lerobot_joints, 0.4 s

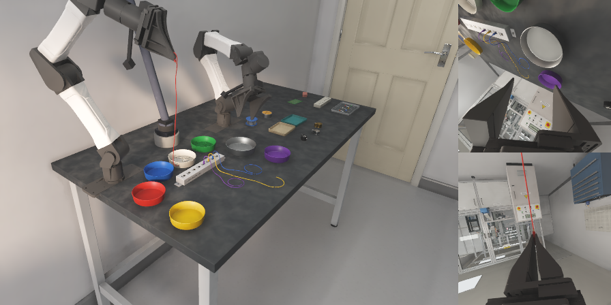R joints 26 -30 74 68 95 1, 270 -215 421, 87 32 -37, -35 94 -2, 4. L joints 14 -39 136 45 71 13, 250 186 129, 49 -45 -75, 24 89 -38, 75. Camera 901 -824 614, -51 71 -48, 80 60 4
{"right_j1.pos": 25.7, "right_j2.pos": -29.6, "right_j3.pos": 73.6, "right_j4.pos": 67.9, "right_j5.pos": 95.3, "right_j6.pos": 1.0, "right_grip.pos": 5, "left_j1.pos": 14.4, "left_j2.pos": -39.3, "left_j3.pos": 136.4, "left_j4.pos": 45.0, "left_j5.pos": 71.5, "left_j6.pos": 13.1, "left_grip.pos": 100}

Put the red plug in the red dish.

{"right_j1.pos": 14.0, "right_j2.pos": -38.6, "right_j3.pos": 78.8, "right_j4.pos": 67.7, "right_j5.pos": 96.2, "right_j6.pos": 1.4, "right_grip.pos": 0, "left_j1.pos": 14.4, "left_j2.pos": -39.3, "left_j3.pos": 136.4, "left_j4.pos": 45.0, "left_j5.pos": 71.5, "left_j6.pos": 13.1, "left_grip.pos": 100}
